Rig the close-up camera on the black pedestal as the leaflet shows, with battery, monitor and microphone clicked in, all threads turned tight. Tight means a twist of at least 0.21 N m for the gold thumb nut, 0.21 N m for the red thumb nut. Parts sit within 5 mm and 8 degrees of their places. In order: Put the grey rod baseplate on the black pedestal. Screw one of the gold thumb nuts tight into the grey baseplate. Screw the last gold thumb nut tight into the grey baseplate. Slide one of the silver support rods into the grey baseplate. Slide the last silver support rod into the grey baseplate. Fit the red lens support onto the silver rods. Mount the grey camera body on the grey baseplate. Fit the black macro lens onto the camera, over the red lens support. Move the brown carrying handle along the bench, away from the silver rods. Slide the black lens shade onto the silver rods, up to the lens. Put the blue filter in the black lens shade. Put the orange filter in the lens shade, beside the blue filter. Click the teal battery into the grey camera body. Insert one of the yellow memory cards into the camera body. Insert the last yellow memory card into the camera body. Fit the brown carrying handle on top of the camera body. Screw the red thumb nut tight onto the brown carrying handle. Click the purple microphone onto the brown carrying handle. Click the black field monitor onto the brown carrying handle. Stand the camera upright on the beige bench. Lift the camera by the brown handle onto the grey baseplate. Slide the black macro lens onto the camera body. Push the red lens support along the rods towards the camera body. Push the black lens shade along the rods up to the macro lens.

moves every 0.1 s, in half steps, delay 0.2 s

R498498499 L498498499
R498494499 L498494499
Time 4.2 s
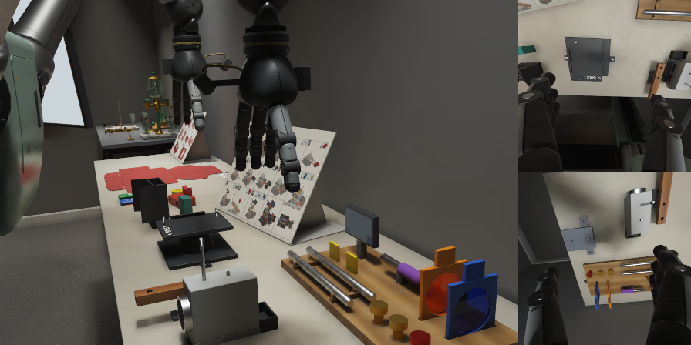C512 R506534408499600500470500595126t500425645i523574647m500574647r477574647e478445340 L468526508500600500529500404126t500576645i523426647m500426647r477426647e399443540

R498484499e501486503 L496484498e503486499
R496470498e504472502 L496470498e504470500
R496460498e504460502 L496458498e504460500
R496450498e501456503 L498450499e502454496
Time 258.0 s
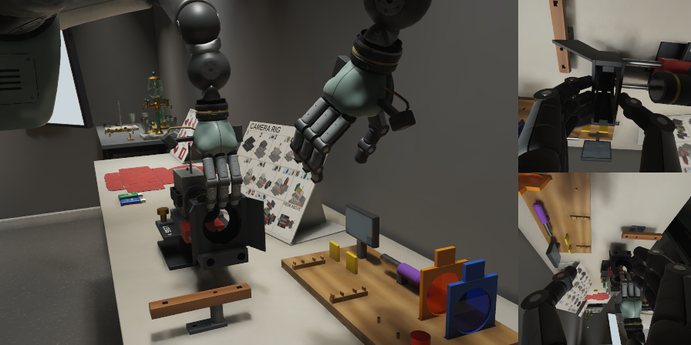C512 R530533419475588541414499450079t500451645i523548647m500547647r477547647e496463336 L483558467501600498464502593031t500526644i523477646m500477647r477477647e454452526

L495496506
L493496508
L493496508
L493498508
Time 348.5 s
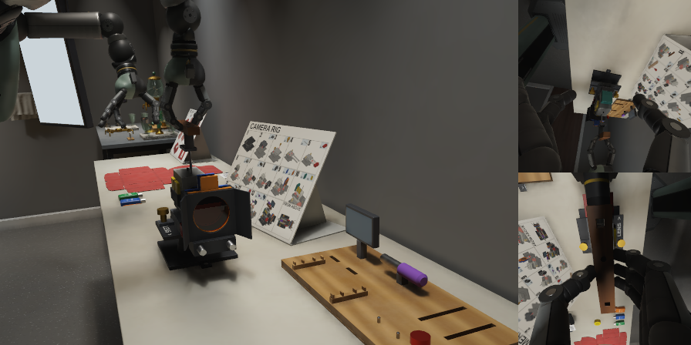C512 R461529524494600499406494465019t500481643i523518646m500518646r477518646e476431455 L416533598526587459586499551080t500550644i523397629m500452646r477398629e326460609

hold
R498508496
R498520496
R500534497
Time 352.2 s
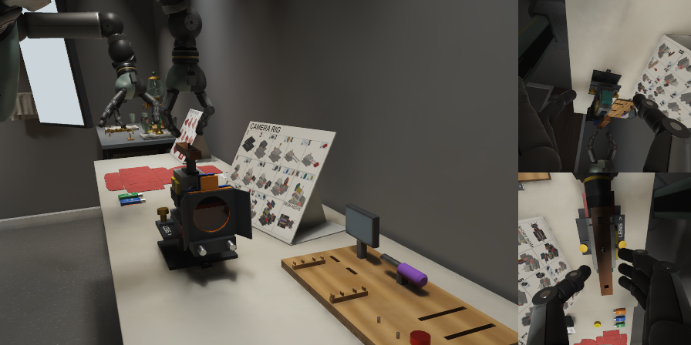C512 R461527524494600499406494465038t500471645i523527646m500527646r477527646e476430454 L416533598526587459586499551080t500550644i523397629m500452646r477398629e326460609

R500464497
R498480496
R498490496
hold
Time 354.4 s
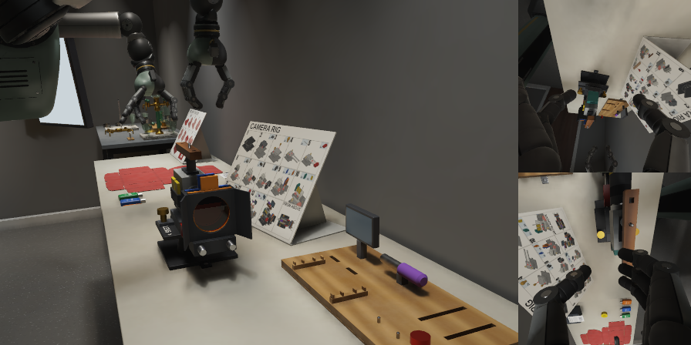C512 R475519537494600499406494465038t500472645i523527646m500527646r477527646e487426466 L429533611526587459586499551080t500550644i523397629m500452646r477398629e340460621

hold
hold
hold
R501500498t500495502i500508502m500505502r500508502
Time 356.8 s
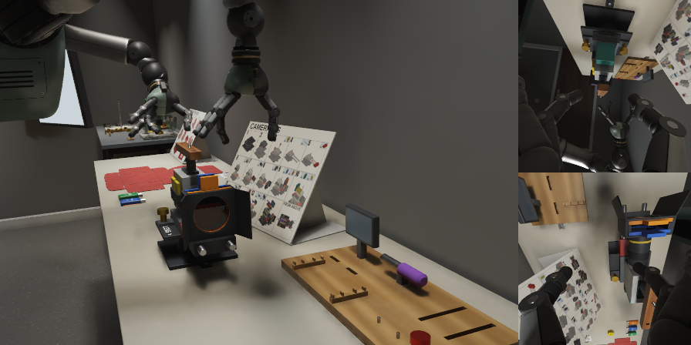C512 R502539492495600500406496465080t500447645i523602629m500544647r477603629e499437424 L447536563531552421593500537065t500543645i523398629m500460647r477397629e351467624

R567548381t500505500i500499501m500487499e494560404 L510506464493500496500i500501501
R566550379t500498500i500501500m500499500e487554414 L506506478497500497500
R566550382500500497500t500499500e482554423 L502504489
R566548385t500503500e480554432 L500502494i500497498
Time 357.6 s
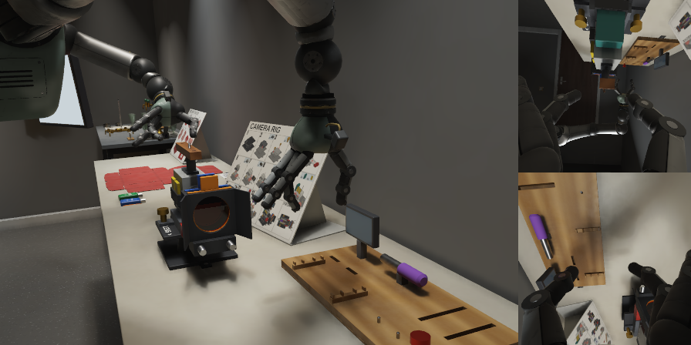C512 R531560444497600501406497465070t500455645i523603629m500542647r477603629e491460388 L451539554532546417593499536066t500543645i523398629m500459646r477397629e356470625

R563548388e495536488
R563548388498500496500
R556544403
R546538420e513528519
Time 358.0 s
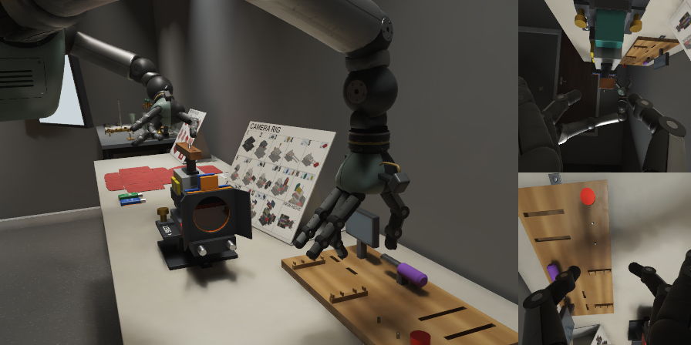C512 R545571418498600501406498466068t500456645i523603629m500542647r477603629e489468384 L451538554532546418593499536066t500543645i523398630m500459646r477397629e356470625

R533534444
R520528465500500497500
R509520484
R500514497
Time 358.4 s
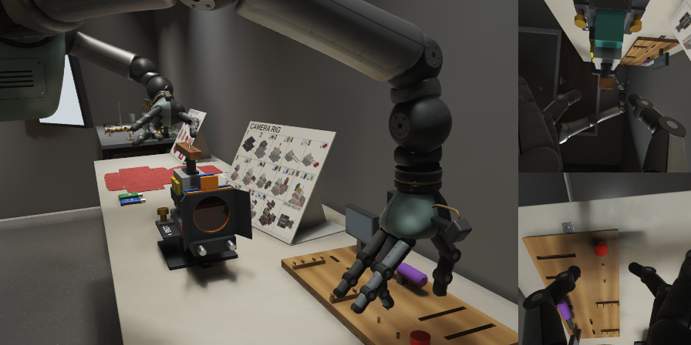C512 R555580402499600501406499466068t500456645i523603629m500542647r477603629e491473387 L451538554532546418593499536066t500543645i523398630m500459646r477397629e356470625

R497508503
R497504503
hold
R497498500
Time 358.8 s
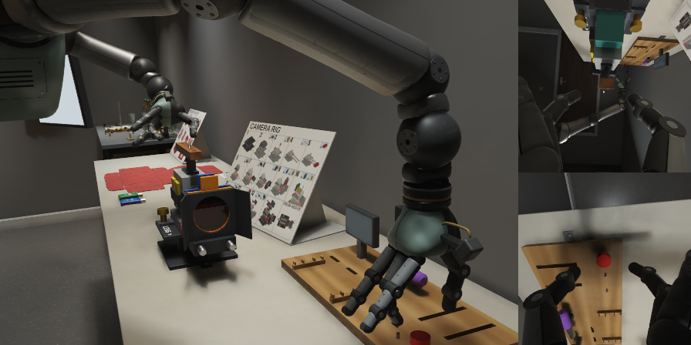C512 R556584400500600500406500466068t500456645i523603629m500542647r477603629e492474388 L451538554532546417593499536066t500543645i523398630m500459646r477397629e356470625

hold
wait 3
R496496502
R496496505 L496500502
L495500503
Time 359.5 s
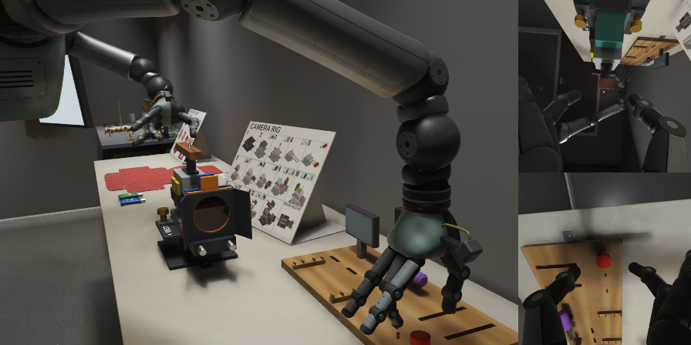C512 R556584401500600500406500466068t500456645i523603629m500542647r477603629e492474388 L451538554532546417593499536066t500543645i523398630m500459646r477397629e356470625

hold
hold
hold
R497502500t500502500m500498500
R497508503t500506500m500494500
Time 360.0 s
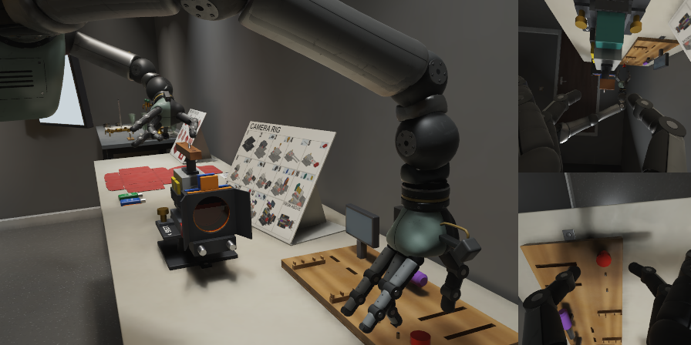C512 R556584401500600500406500466068t500456645i523603629m500542647r477603629e492474388 L450539554532546417593499536066t500543645i523398630m500459646r477397629e356470625

R498516506t500509500m500491500
R498524506t500511500m500489500
R499532504t500512500m500488500
R499532502t500512500m500488500
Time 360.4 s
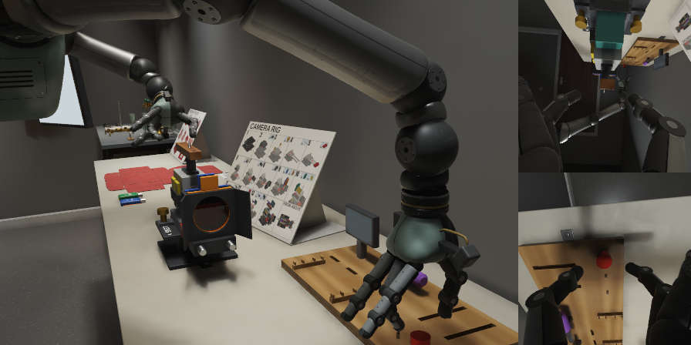C512 R556588402500600500406500466053t500463645i523603629m500534647r477603629e493476390 L451539554532546418593499536066t500543645i523398630m500459646r477397629e356470625

R497524500t500512500m500488500
R497514500t500512500m500488500 L497498500
R497504500502498501500t500504500m500498500
R496500502t500505499i500498502m500494498r500499501
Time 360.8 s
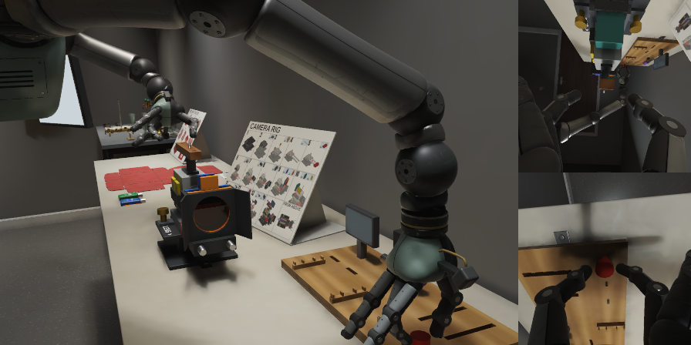C512 R556593402500600500406500466027t500476645i523603629m500520647r477603629e494479392 L451539554532546417593499536066t500543645i523398630m500459646r477397629e356470625

R497498500500500500500t500507497i500495504m500488495r500496503
R497498500498502499500t500510496i500494505m500483493r500493506
Ri500494505m500484494
R497498500t500510497i500494505m500484495r500494505
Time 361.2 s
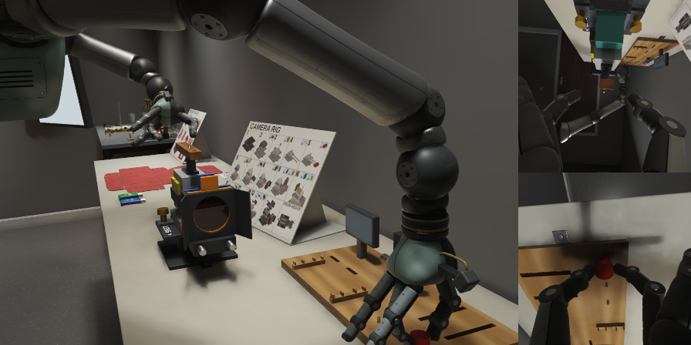C512 R556594402499600501406499466023t500478645i523599633m500519646r477599632e494479392 L451539554532546417593499536066t500543645i523398630m500459646r477397629e356470625

Ri500494505r500494505
Ri500493505r500494505
Rm500484494
hold
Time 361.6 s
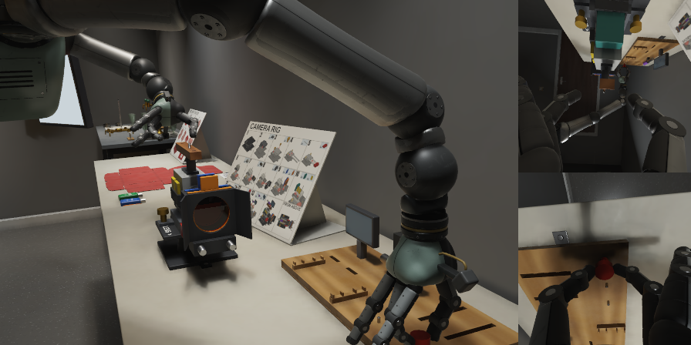C512 R556594402499600500406500466023t500478645i523592638m500519646r477592638e494479392 L451539554532546417593499536066t500543645i523398630m500459646r477397629e356470625

R497496500i500497502r500499501
R497492500i500496502
R497486500
R497474500
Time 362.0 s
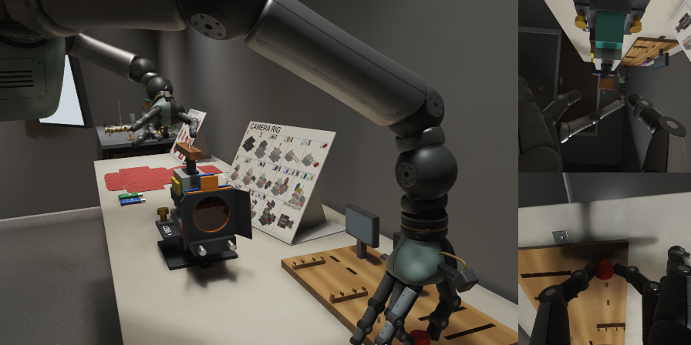C512 R556593402499600500406500466023t500478645i523587641m500518646r477589640e494479392 L451539554532546417593499536066t500543645i523398630m500459646r477397629e356470625

R496460502500498500500i500497502
R492450509500492500500i500496502
R484444521500484500500
R473444543500470500500
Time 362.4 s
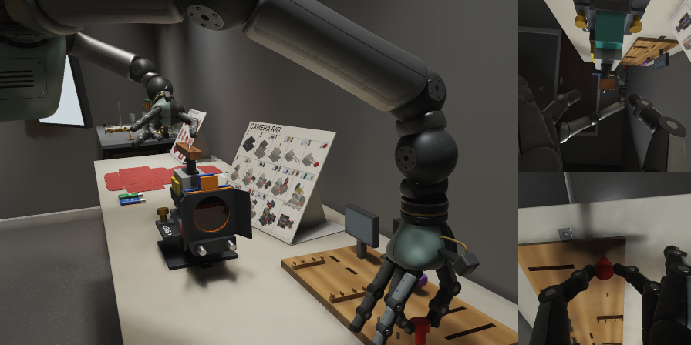C512 R555584403499600501408500462023t500478645i523582643m500518646r477589640e493475389 L451539554532546417593499536066t500543645i523398630m500459646r477397629e356470625

R465446562500456500500
R455450582500442500500i500498501
R447454597500432500500e502470504
R442456603499428502500e509472514
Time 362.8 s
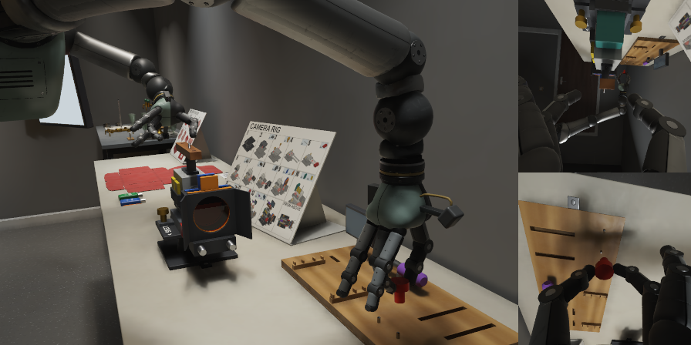C512 R548575416500600500423500436023t500478645i523581644m500518646r477589640e490470385 L451539554532546417593499536066t500543645i523398630m500459646r477397629e356470625

R440456605499428502500e514478523
R439456603500428500500e516480527
R437454599500428500500e518476531
R433452598499428502500e521470540
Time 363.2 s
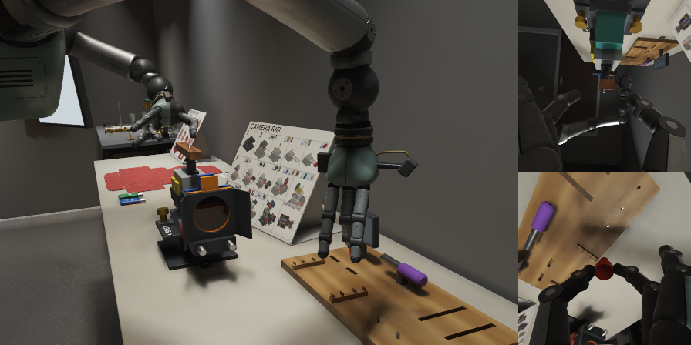C512 R536565439500600499469499405023t500478645i523579645m500518646r477589640e492464388 L451539554532546417593499536066t500543645i523398630m500459646r477397629e356470625

R431452594499432502500
R430450595500432503500
R430450595500432503500
R427450596500430503500e522452572
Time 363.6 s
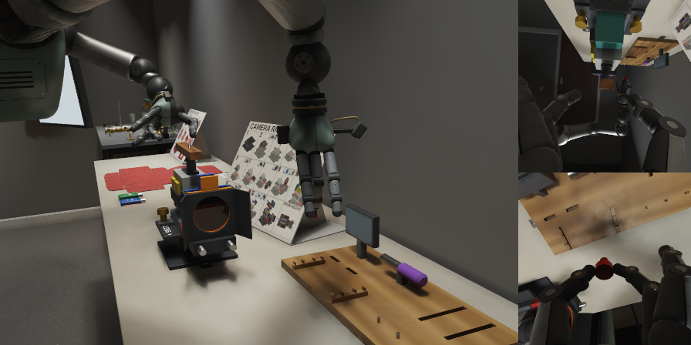C512 R521555460500600499522499402023t500478645i523579645m500518646r477589640e496458397 L450539554532546417593499536066t500543645i523398630m500459646r477397629e356470625

R428450594502432501500e517440578
R428450591502432501500e511442581
R425452589499432502500
R421454585499434502500
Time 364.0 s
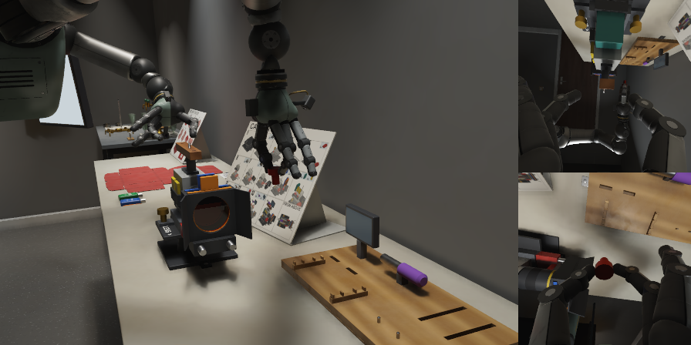C512 R506544481500600499569499427023t500478645i523579645m500518646r477589640e500446413 L451539554532546417593499536066t500543645i523398630m500459646r477397629e356470625

R415456582500434503500e495450588
R410458578500432503500e482438593
R406458577500432500500e477444597
R406460574500434503500e475460592
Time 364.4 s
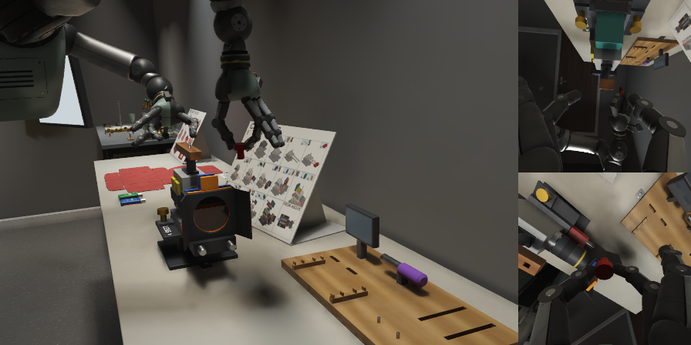C512 R488535499500600498596499471023t500478645i523579645m500518646r477589640e498434433 L451539554532546417593499536066t500543645i523398630m500459646r477397629e356470625

R408460571500436503500
R422468562500444503500
R437478548499454502500
R457490531500470500500
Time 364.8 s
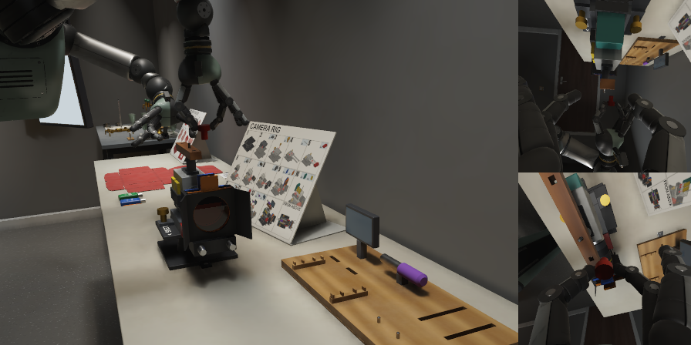C512 R468527515501600497598500518023t500478645i523579645m500518646r477589640e492426452 L450539555532546417593499536066t500543645i523398630m500459646r477397629e356470625

R474500517502482501500
R489506506502492501500
R496508499502498501500
R498506496
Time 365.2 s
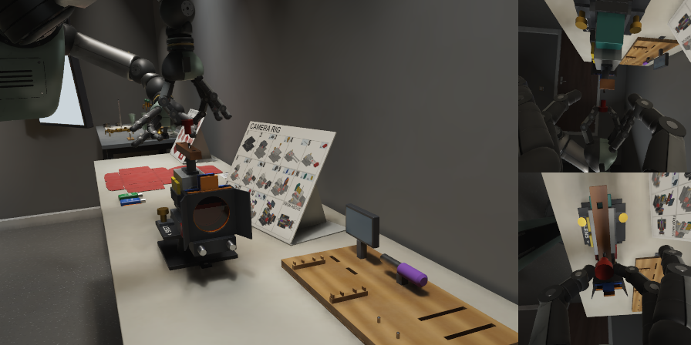C512 R462526520501600497594500534023t500478645i523579645m500518646r477589640e489425459 L450539554532546417593499536066t500543645i523398630m500459646r477397629e356470625

R500504497
hold
hold
hold
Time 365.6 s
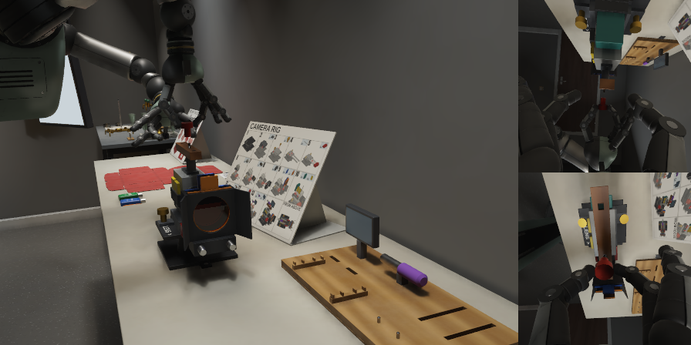C512 R462527520500600497594501534023t500478645i523579645m500518646r477589640e490426459 L450539554532546417593499536066t500543645i523398630m500459646r477397629e356470625

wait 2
R500498494
R501500493
R501500493
hold
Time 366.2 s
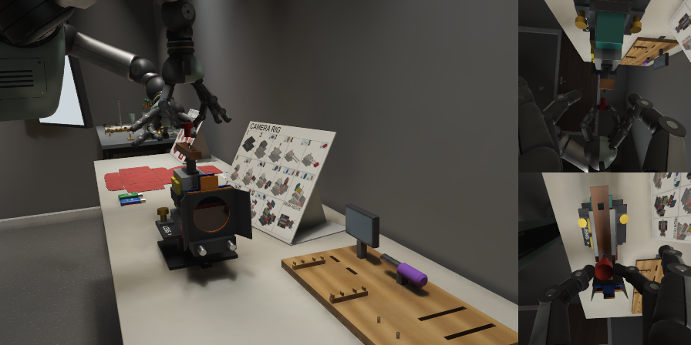C512 R462528520500600497594501534023t500478645i523579645m500518646r477589640e490426459 L450539554532546417593499536066t500543645i523398630m500459646r477397629e356470625

hold
L502500494t500499500m500501500
L504504490t500496500m500504500
L507508482t500492500m500508500
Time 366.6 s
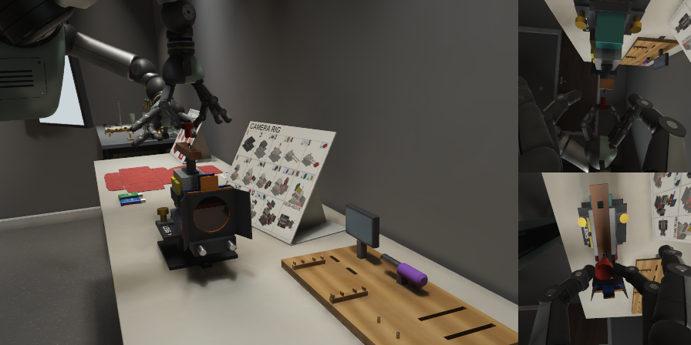C512 R462528520500600497594501534023t500478645i523579645m500518646r477589640e490426459 L451539554532546417593499536066t500543645i523398630m500459646r477397629e356470625

L510512477499500502500t500490500m500510500
L511514472t500488500m500512500
L509514471t500488500m500512500
L507510477t500488500m500512500
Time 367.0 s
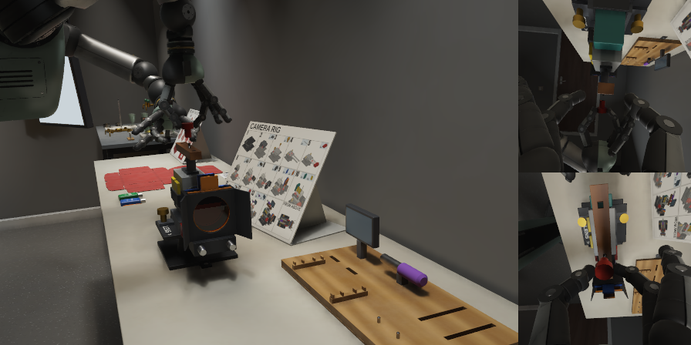C512 R462528520500600497594500534023t500478645i523579645m500518646r477589640e490426459 L453541550532546417593500536048t500534645i523398630m500469647r477397629e361472625

L503506484t500488500m500512500
L501502490t500496499m500506498r500501501
Lt500485495i500502501m500522491r500504503
Lt500493498i500500499m500511497r500501501
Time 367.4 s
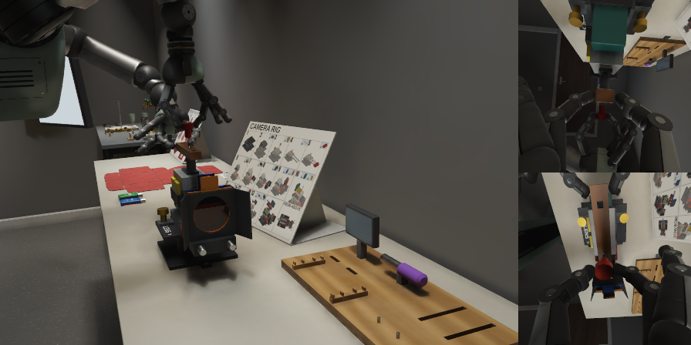C512 R462528520500600497594501534023t500478645i523579645m500518646r477589640e490426459 L454543547532546417593500536024t500522645i523398630m500481647r477397629e363473625

Lt500480492i500501501m500528487r500504503
Lt500469484i500502502m500542473r500506505
Lt500466482i500504503m500546468
Li500506505r500506505
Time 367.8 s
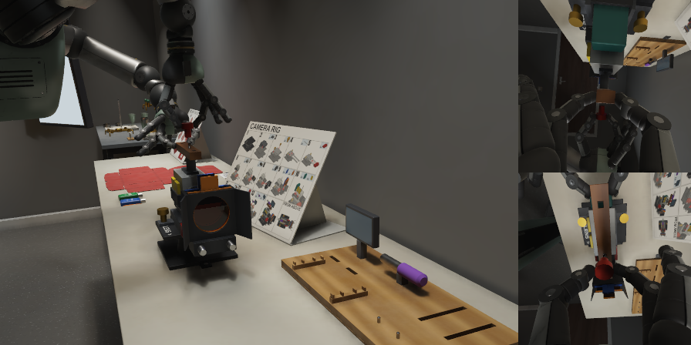C512 R462528520500600497594500534023t500478645i523579645m500518646r477589640e490426459 L454543547532546417593500536019t500520644i523402634m500483645r477403634e364473625

Li500506505r500507505
Li500506504r500507505
Li500504503r500506504
L501498496r500506503
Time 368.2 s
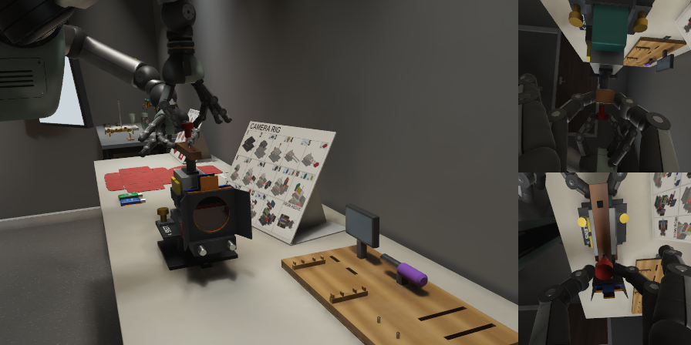C512 R462528520500600497594501534023t500478645i523579645m500518646r477589640e490426459 L454543547532546417593500536019t500520644i523409639m500483645r477409639e364473625

hold
L500498494r500504502
Lr500505503
Lr500506503
hold
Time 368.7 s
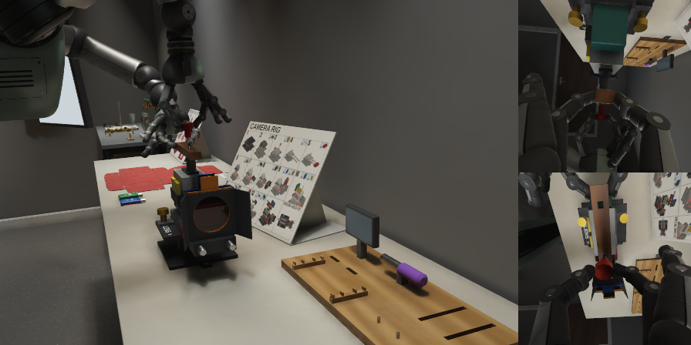C512 R462528520500600497594501534023t500478645i523579645m500518646r477589640e490426459 L454543547532546417593500536019t500520644i523411640m500483645r477416642e364473625

hold
R500500497498500499500
R501502496 L500498497
R500506494497500500500
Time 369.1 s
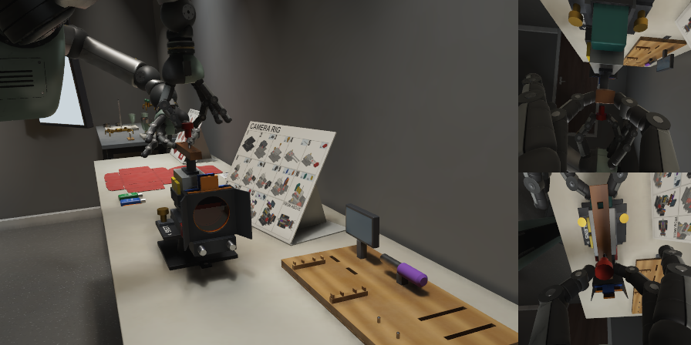C512 R462528520500600497594500534023t500478645i523579645m500518646r477589640e490426459 L454543547532546417593500536019t500520644i523411640m500483645r477421645e364473625

R498510496
R500510497
R500508497
R498506496
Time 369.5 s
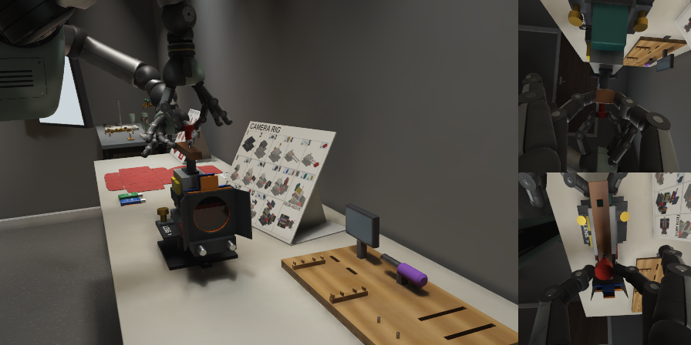C512 R463529520501600495594501534023t500478645i523579645m500518646r477589640e490427461 L454543547532546417593500536019t500520644i523411640m500483645r477421645e364473625

R497504497
R498502499
R500504497
R498506496
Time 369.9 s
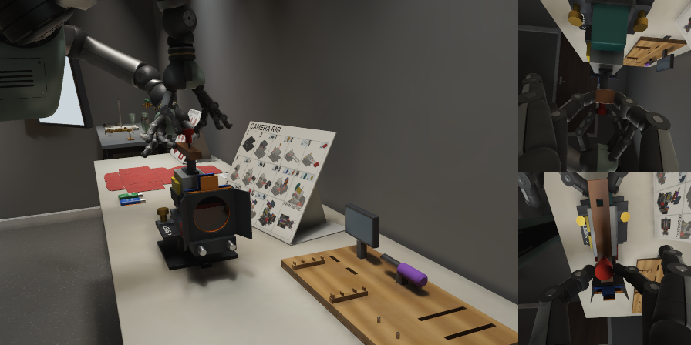C512 R463531520501600496594501534023t500478645i523579645m500518646r477589640e490428461 L454543547532546417593500536019t500520644i523411640m500483645r477421645e364473625

R498508496
R500508497
R500506497
hold
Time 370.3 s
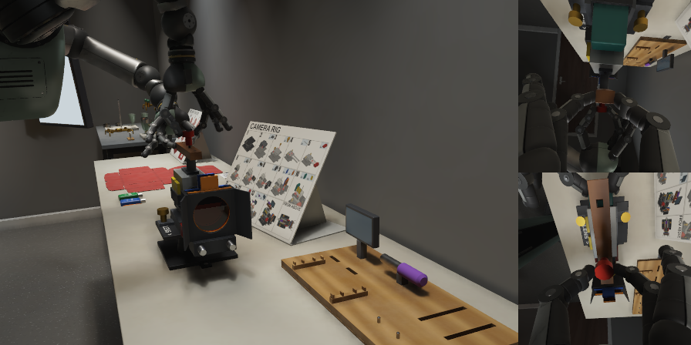C512 R462533520501600496594501534023t500478645i523579645m500519646r477589640e491429462 L454543547532546417593500536019t500520644i523411640m500483645r477421645e364473625

R498498496
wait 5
R500500497t500511496i500499500
R500500497501508498500
R500498497500546497500
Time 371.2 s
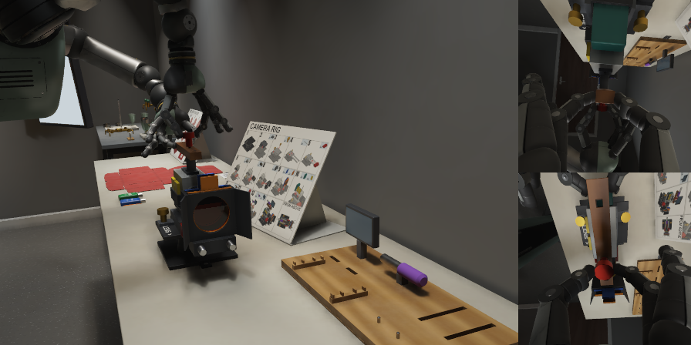C512 R463533520501600496594501534023t500478645i523579645m500518646r477589640e491429462 L454543547532546417593500536019t500520644i523411640m500483645r477421645e364473625

R500498497501584496500
R500500497501600496500
R500500497503606497500
R500498497502606494500e500500500
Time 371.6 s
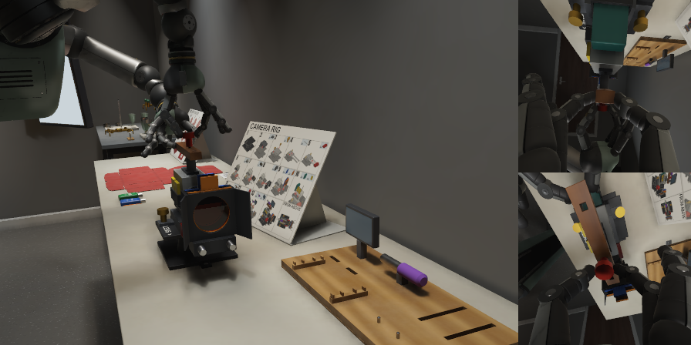C512 R463533520501600495600498492022t500479645i523578645m500518646r477589640e492432462 L454543547532546417593500536019t500520644i523411640m500483645r477421645e364473624

R500500497502604494500t500511496i500499500m500483493e492486503
R497500497501606496500
R498500499501606496500
R500500497501606496500e499500502
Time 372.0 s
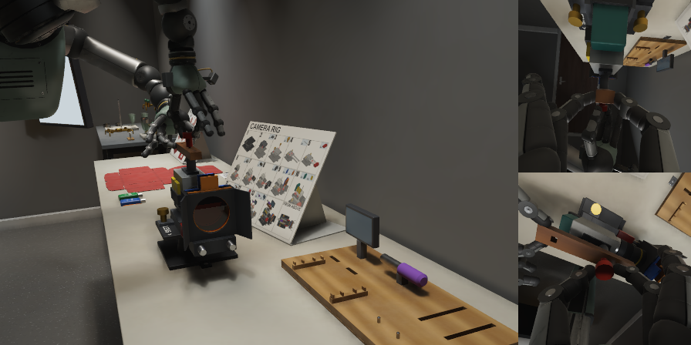C512 R463533520501600496563496423022t500479644i523578645m500519646r477589640e493432462 L454543547532546417593500536019t500520644i523411640m500483645r477421645e364473625

R498498499504604495500e492486501
R497498497502606494500
R497500497501604496500
R498500499503604497500e500500500
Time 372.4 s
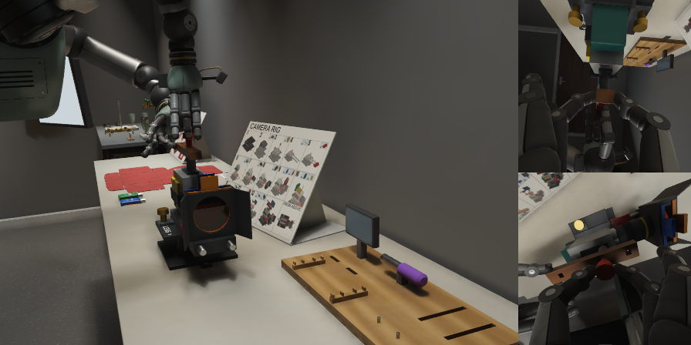C512 R463533520501600496488496401022t500480644i523577645m500520646r477589640e492432462 L454543547532546417593500536019t500520644i523411640m500483645r477421645e364473625

R498498499504604495500e493488502
R498498499502604494500
R500500500501606496500e506514502
R500498500503606497500e499500502
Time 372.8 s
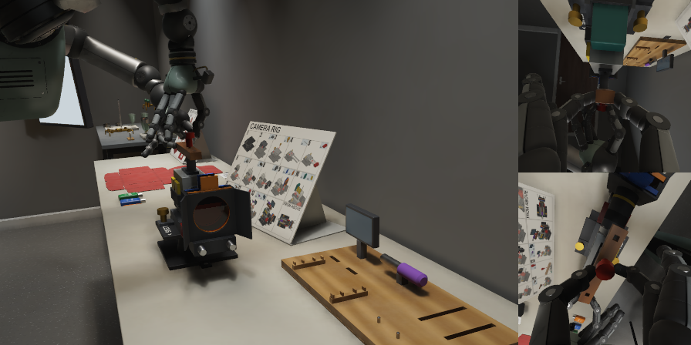C512 R463533519501600496421498439023t500480644i523577645m500520646r477589640e493432462 L454543547532546417593500536019t500520644i523411640m500483645r477421645e364473625

R500498500504606495500e494490500
R500500500502606494500
R500500500502604494500e506512502
R500498500502604494500e496494502
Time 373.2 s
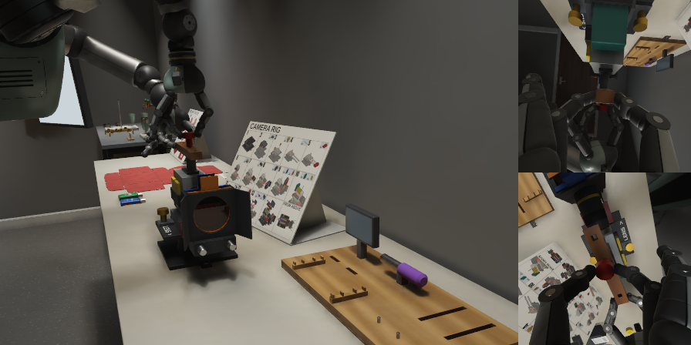C512 R463533519501600495401502515022t500479644i523577645m500519646r477589640e493432462 L454543547532546417593500536019t500520644i523411640m500483645r477421645e364473625

R500500500503606497500e493490502
R501500498501606496500
R501498498502606494500m500483495
R501500498502606494500e499498502
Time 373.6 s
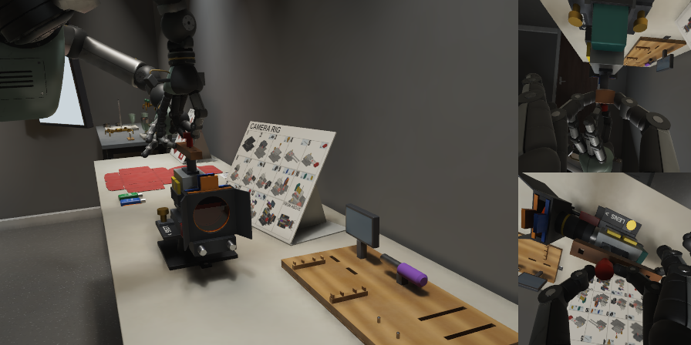C512 R463533520501600495442504581023t500478644i523577645m500518645r477589640e493432462 L454543547532546417593500536019t500520644i523411640m500483645r477421645e364473625

R501500498501608496500e493488502
R500500497501604496500
R501500496501596496500
R501500496501562498500e506508500
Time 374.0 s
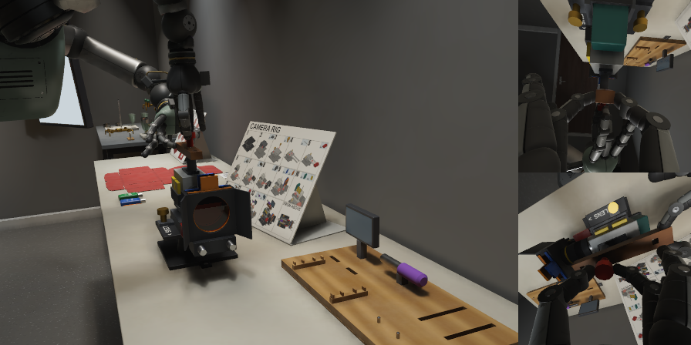C512 R463533520501600495518504598022t500478644i523577645m500518646r477589640e493433462 L454543547532546417593500536019t500520644i523411640m500483645r477421645e364473625

R501500496
hold
hold
Rt500509497m500488496
